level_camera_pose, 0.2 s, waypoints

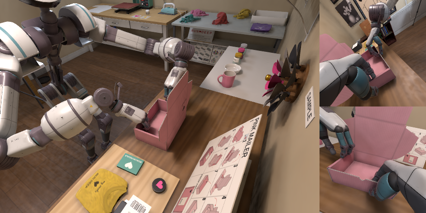R -121 657 607, 19 94 29, 85 -1 -52, 0, tips 21 49 153, 29 66 154, 5 69 153. L 34 599 735, 1 100 -4, 45 3 89, 29, tips 21 -33 153, 30 -82 154, 6 -83 154. Base. Camera 698, -4 67 74, 100 6 0
R470664402519594529585499448000t500500500i500500500m500500500 L509650434501600496545503589029t500500500i500500500m500500500 B500500500

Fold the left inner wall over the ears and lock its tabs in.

R470664401518594529585500448001t500499500i500501500m500501500 L509652434500600499545501589035i500499500m499490506
